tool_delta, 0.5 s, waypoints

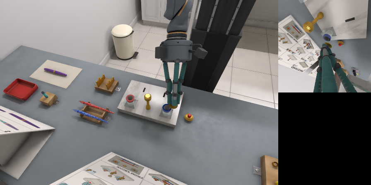R 91 464 306, -5 73 -68, 6 68 73, 15. Camera 571, -5 80 60, 100 6 0

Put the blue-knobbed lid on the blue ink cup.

R521500503500504504485
